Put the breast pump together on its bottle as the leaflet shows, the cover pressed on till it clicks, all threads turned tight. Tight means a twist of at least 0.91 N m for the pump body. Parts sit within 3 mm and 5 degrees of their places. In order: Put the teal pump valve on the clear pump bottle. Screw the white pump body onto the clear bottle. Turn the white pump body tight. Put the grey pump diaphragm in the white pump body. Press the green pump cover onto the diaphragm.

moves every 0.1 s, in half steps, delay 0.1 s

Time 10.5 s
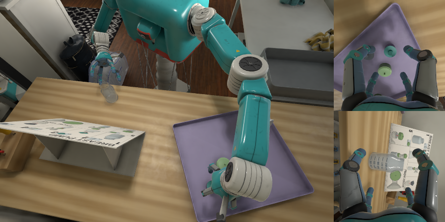C561 R419645378518532407435433465124t500431623i568500623m500568623r432500623e379660484 L536641257500600500407500463082t500548624i547500623m500453623r453500623e555589327

R507524459479498494500 L498536504498500499500t500488500i488500500m500512500r512500500
R510528449476500495500i495500500m500495500r505500500 L496544503i488500500m500512500r512500500
R511526447479500496500t500502500i495500500m500495500r505500500 L499542502t500488500i488500500m500512500r512500500
R511520452t500501500i495500500m500495500r505500500 L499538502t500487500i487500500m500513500r513500500
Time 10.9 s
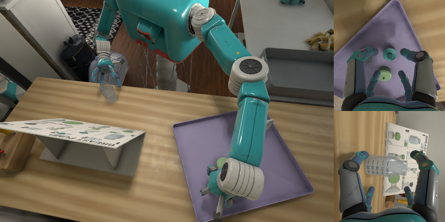C561 R421650371519520404433431472112t500438623i563500623m500563623r437500623e385664484 L536647258500600500407500463063t500538624i538500624m500462624r462500624e556592328

R509512460t500502500i495500500m500495500r505500500 L500532500t500487500i487500500m500513500r513500500
R506504479t500503500i495500500m500495500r505500500 L502518501t500486500i487500500m500513500r513500500
R503502495t500503500i495500500m500495500r505500500 Lt500486499i487500499m500513499r513500499
Rt500503500i495500500m500495500r505500500 L501496503t500487499i487500499m500513499r513500499
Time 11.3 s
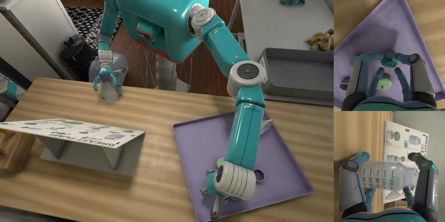C561 R422653362520516403433430475104t500440623i558500623m500558623r442500623e389666478 L536654258500600500407500463034t500523624i524500624m500476624r476500624e556595327

R501500503t500503500i495500500m500495500r505500500 Lt500495498i492500497m500508497r508500497
R500500500t500504500i495500500m500495500r505500500 Lt500485492i478500488m500522488r522500488
R500500500t500504500i495500500m500495500r505500500 Lt500499500i496500500m500502500r504500500
R501500503t500504500i495500500m500495500r505500500 Lt500488494i485500492m500516492r515500492
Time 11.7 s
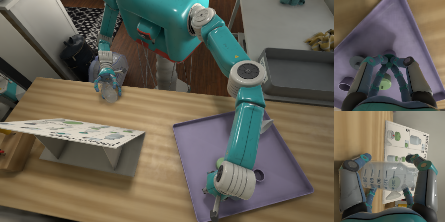C561 R422654362520516403433430475095t500444623i552500623m500552623r448500623e389666478 L536654258500600500407500463012t500512622i513500621m500487622r487500621e556595327

R501500503t500504500i495500500m500495500r505500500 Lt500477484i470500477m500531477r530500477
Rt500504500i495500500m500495500r505500500 Lt500471476i463500464m500538464r537500464
Rt500499500i495500500m500495500r500500501 Lt500474479i466500469m500535468r535500469
Ri499500500m500495500 Lt500475481i467500472m500534471r533500472
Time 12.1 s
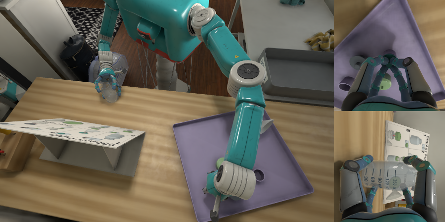C561 R422654362520516403433430475085t500448623i547500623m500546623r451500623e389666479 L536654258500600500407500463009t500510622i511500621m500488622r489500621e556595327

Rm500495500 Lt500476482
Rt500510500i488500499m500489499r512500499
Rt500527497i466500492m500468491r535500492
Rt500540490i450500478m500452477r551500479
Rt500541487i447500473m500449472r553500474
R507490499m500450473r552500475 L500482500
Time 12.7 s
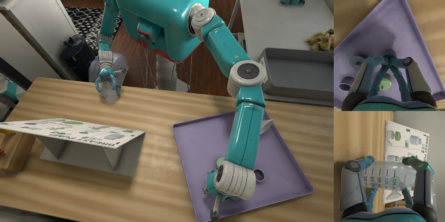C561 R422654362520516403433430475079t500450623i545500623m500542623r454500623e389666479 L536654258500600500407500463009t500510622i511500621m500488622r489500621e556595327

R517474497i449500474 L499456502
R538466490498494499500 L493438514
R565474486498486499500r553500474 L481438538500498500500
R586486480500480500500 L468446560500490500500
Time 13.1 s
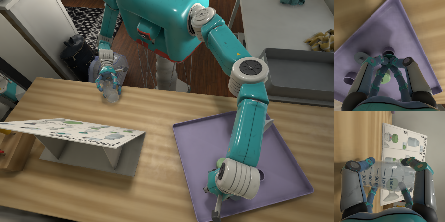C561 R426650361521516404433431474074t500453622i542500623m500540622r454500623e390666475 L535647259500600500407500463009t500510622i511500621m500488622r489500621e558592328

R597494477500476500500 L456458579500478500500
R599496476500474500500 L451468589502472501500
R599496476500474500500e509474437 L449472593501470503500
R600496474500474500500 L446474594501468503500
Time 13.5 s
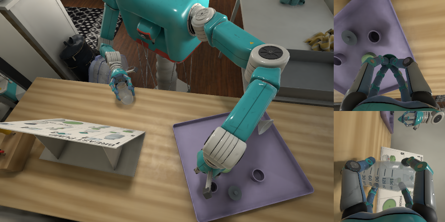C561 R446649356537516409438431463074t500453622i542500623m500540622r454500623e394664464 L526638274501600499413500451009t500510622i511500621m500488622r489500621e569584333

R599498476500474500500 L446474594502468501500
R599498476499474502500 L447474592502468501500
R599498476499474502500 L447474592502468501500
R591498479500476500500i451501474m500452474r553501474 L449474593502468501500
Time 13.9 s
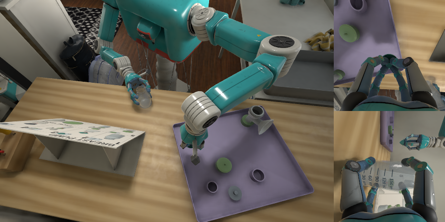C561 R468649350554515417446431452074t500453622i542500623m500540622r454500623e398657450 L515633294500600499427500432009t500510622i511500621m500488622r489500621e574580337

R572500482500482500500i451501474r553501474 L449474593502470501500
R551508488500490500500i451501474r553501474 L447474592502470501500e485486495
R530518495i451502474m499452474r553502474 L447474592502468501500
R514520498i451502474m499452474r553502474 L446474594502468501500
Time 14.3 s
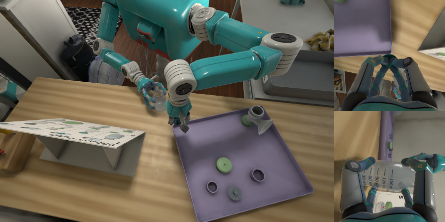C561 R485650346565515425453430445074t500453622i542500623m500540622r454500623e403650439 L503628314500600499444499417009t500510622i511500621m500488622r489500621e572578337

R504518500i451502474m499452474r552502474 L446474594502468501500
R502510501i451502474m499452474r553502474 L452476588502470501500
Ri451502474m499451474r552502475 L454478582502472501500
Ri451502474m499451474r552502475 L463482564502478501500
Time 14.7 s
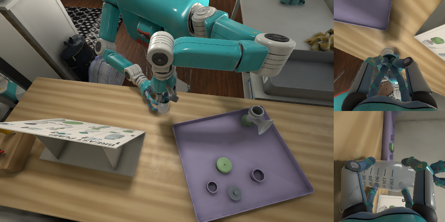C561 R486653345565515426453431445074t500453622i542500623m500540622r454500623e405651439 L492623334500600499465499406009t500510622i511500621m500488622r489500621e564576333

R499506502t500537488i451502474m499451474r552502475 L478486540500486500500
Ri451502474m499451474r552502475 L489494521500492500500
Ri451502474m499451474r552502475 L496500509i468500473
Ri451502474m499451474r552503475 L499502502
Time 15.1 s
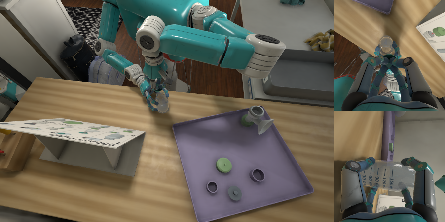C561 R487653345565515426454430445074t500453622i542500623m500540622r454500623e405651439 L486620344500600499476499403009t500510622i511500621m500488622r489500621e557575331

Ri451503474m499451474r552503475
Ri451503474m499451474r552503475
Ri451503474m499451474r552503475
Ri451503474m499451474r552503475
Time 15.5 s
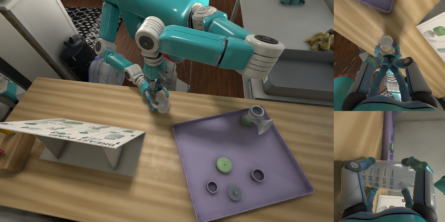C561 R487653345565515426454430445074t500453622i542500623m500540622r454500623e405651439 L486621345500600499476499403009t500510622i511500621m500488622r489500621e557575331

Ri451503474m499451474r552503475 L506508501
Ri451503474m499451474r552503475 L514526503502500501500e515504505
Ri451503474m499451474r552503475 L516538504e520506505
Ri451503474m499451474r552503475 L510538503
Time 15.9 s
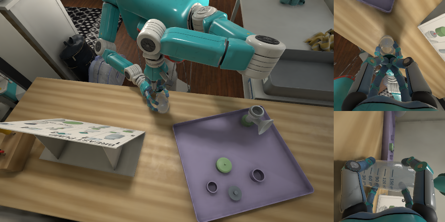C561 R487653345565515426453430445074t500453622i542500623m500540622r454500623e405651439 L488624345500600500476500403009t500510622i511500621m500488622r489500621e558575331

Ri451503474m499451474r552503475 L505536503
Ri451503474m499451474r552503475 L504534502
Ri451503474m499451474r552503475 L502526501
Ri451503474m498451474r552503475 L500518500
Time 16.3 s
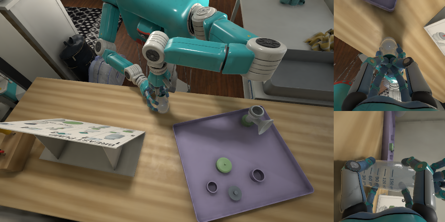C561 R487653345565515426454430445074t500453622i542500623m500540622r454500623e405651439 L489632345500600500476500403009t500510622i511500621m500488622r489500621e560578331

Rt500537489i451503474m498451474r552504475 L500508500
Ri451504474m498451474r552504475 L502502501
Ri451504474m498451474r552504475
Ri451504474m498451474r552504475
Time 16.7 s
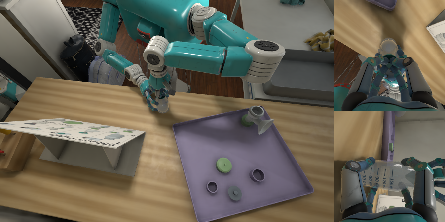C561 R487653345565515426454430445074t500453622i542500623m500540622r454500623e405651438 L489635345500600500476500403009t500510622i511500621m500488622r489500621e560579331

Ri451504474m498451474r552504475
Rt500520497i472502492m499471492r530502493 L500498500501498498500t500487492i482500489m500520488r519500489
Rt500499500i499500500m500499500r500500501 L500498500501496498500t500501500i499500500m500501500r501500500
R499504502t500498500i501500500m500501500r499500500 L500500500500494500500t500501500i501500500m500499500r499500500
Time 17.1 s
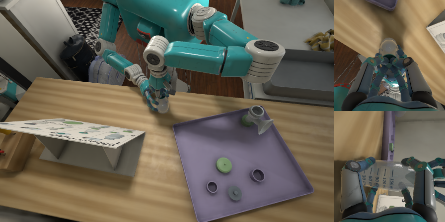C561 R487653345565515426454430445074t500453622i542500623m500540622r454500623e405651438 L489635345500600500476500403009t500510622i511500621m500488622r489500621e560579331

R499502502t500498500i502500500m500502500r498500500 L502498501499494502500t500502500i502500500m500498500r498500500
R499500502t500497500i502500500m500502500r497500500 L504484500500494500500t500503499i503500499m500497499r497500499
R499498502t500495500i508500500m500509500r494500500 L510458498t500509500i508500500m500492500r492500500
Rt500495501i508500500m500510500r494500500 L530450495500496500500t500518500i518500500m500483500r482500500
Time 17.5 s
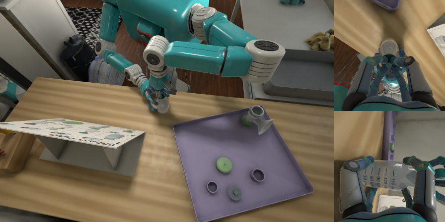C561 R487654345565515426454431445082t500449622i546500623m500544623r451500623e405651439 L489634345500600500481500402016t500514622i514500622m500485622r486500622e560579331

Rt500497501m500508500r496500500 L558462491500490500500t500524501i525500501m500476501r476500501
R502498501t500501501i502500500m500503500r500500499 L576480487500480500500t500527501i529500501m500472501r472500501
R502500501 L580492484500470500500t500520501r478500501
Rt500502500r501500500 L579496486500464500500t500512500m500487500
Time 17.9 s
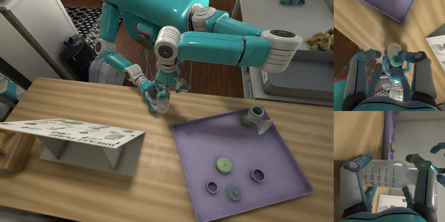C561 R486654345565515426453431445095t500445623i553500623m500553623r446500624e405651439 L500626343500600500490500401061t500538623i536500623m500463623r464500623e572575337

R502500501 L579498486500462500500i506500500
L579498486500462500500
L580500484500462500500
L579500486501464498500
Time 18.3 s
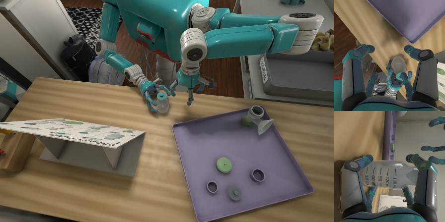C561 R487654345565515426453431445092t500447623i553500623m500553623r447500623e405652439 L517626339500600500518501402085t500550623i549500623m500451623r451500624e589571351

L579498486501464498500
L578498483500462500500e541490570
L577498485498462499500
L579498486498462499500
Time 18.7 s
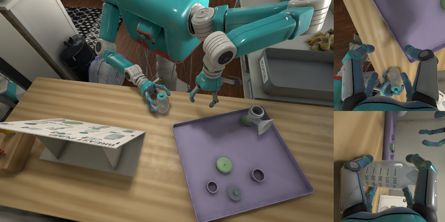C561 R486654345565515426453431445092t500447623i553500623m500553623r447500623e405651439 L534627336500600501544501410086t500550623i549500623m500451623r450500624e599568367

L580500484501462498500
L580500484500462500500
R500498500 L579500486500464500500
L579498486500464500500e511498546
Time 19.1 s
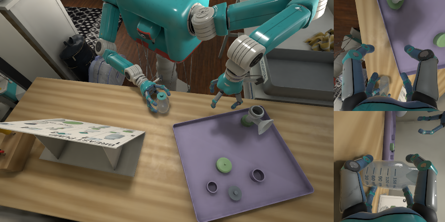C561 R487654345565515426453431445092t500447623i553500623m500553623r447500623e405651439 L551627332500600501568501427086t500550623i549500623m500451623r450500624e604566381

L577498485499462497500e508500538
L578498483499462497500
L577498485500462500500
L577500485500464500500
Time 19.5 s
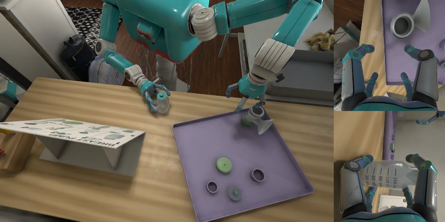C561 R486654345565515426453431445092t500447623i553500623m500553623r447500623e405652439 L566627329500600501584500446086t500550623i549500623m500451623r450500624e606565390

L577500485500464500500
L566498488500468500500e503500513
L544498493498478499500e504504506
L524498496498490499500
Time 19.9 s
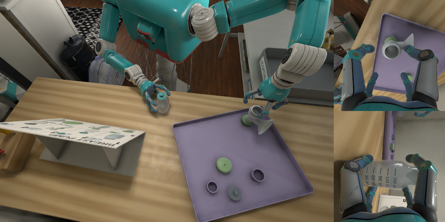C561 R486654345565515426453431445092t500447623i553500623m500553623r447500623e405651439 L584627326500600501596501473086t500550623i549500623m500451623r450500624e606564394

L510498498501496498500
hold
L499498502500500500500
L499498502
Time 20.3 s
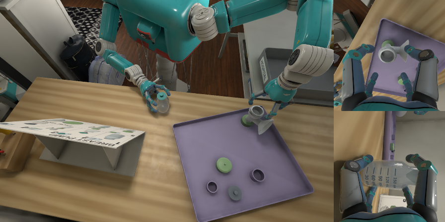C561 R486654345565515426453431445092t500447623i553500623m500553623r447500623e405651439 L587627325500600501598500478086t500550623i549500623m500451623r450500624e606564394

Rt500495500i505500500m500505500r495500500 L497508501t500494500i495500500m500505500r504500500
R500496500 L495528502
R500494500i504500500m500504500 L492542503i495500500r504500500
L494546504t500495500i495500500m500505500r505500500
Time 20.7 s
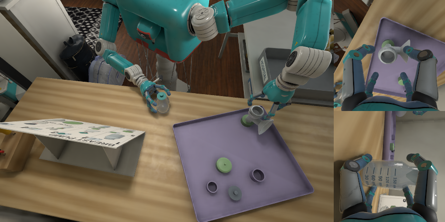C561 R486654345565515426453431445099t500444623i556500623m500556623r444500624e405651439 L586630325500600501598500478079t500546623i547500623m500454623r453500624e606564393

R502494501 L496542503497500501500t500495500i495500500m500505500
L499536502t500495500i495500500m500505500r505500500
R504496500 L502526501t500495500i495500500m500505500r505500500e501508494
R505496498 Lt500495500i495500500m500505500r505500500
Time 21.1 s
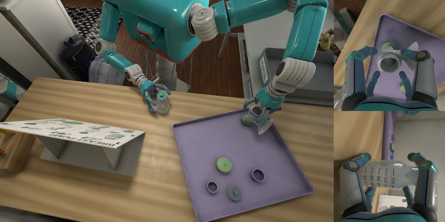C561 R487653345565515426453431445101t500442623i557500623m500557623r442500623e405651439 L585640326500600500598500478068t500540623i541500623m500459623r457500624e606564392

R505496498 Lt500495500i495500500m500505500r505500500
Lt500495500i495500500m500505500r505500500
Lt500495500i495500500m500505500r506500500
L500498500t500495500i495500500m500506500r506500500
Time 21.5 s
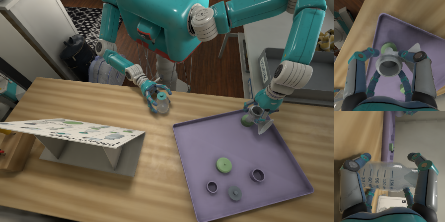C561 R487653345565515426453431445101t500442623i557500623m500557623r442500623e406651438 L585642326500600500598500478057t500534623i536500623m500464623r463500624e606565391

Lt500495500i495500500m500506500r506500500
Lt500501500i495500500m500501500r506500500
Lt500501500i495500500r503500500
Lt500492497i490500497m500512496r511500496
